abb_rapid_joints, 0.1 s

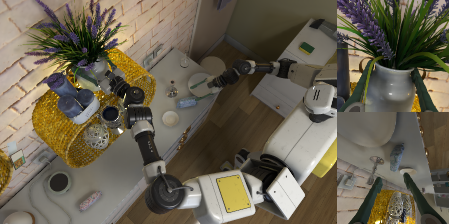R joints 55 27 -53 99 -45 -34 39, 581 -24 942, 44 58 -69, -89 39 -25, 66. L joints 138 52 -121 90 -2 -38 -71, 841 438 1496, 99 8 9, 8 -100 0, 113. Torso joints 539. Camera 253 629 2285, 25 -30 -92, -71 -70 4
T_ROB_R: MoveAbsJ [54.7,27.0,-52.5,99.1,-44.7,-34.4,39.4], vmax, fine, tool0;
T_ROB_R: g_MoveTo 66.4;
T_ROB_L: MoveAbsJ [138.4,52.5,-120.6,90.2,-2.0,-37.7,-71.4], vmax, fine, tool0;
T_ROB_L: g_MoveTo 113.2;
Set_torso [538.7];

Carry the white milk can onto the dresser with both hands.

T_ROB_R: MoveAbsJ [55.7,27.8,-54.6,103.2,-36.9,-36.7,26.2], vmax, fine, tool0;
T_ROB_R: g_MoveTo 30.4;
T_ROB_L: MoveAbsJ [138.8,52.6,-120.0,90.8,-4.3,-37.3,-70.2], vmax, fine, tool0;
T_ROB_L: g_MoveTo 91.7;
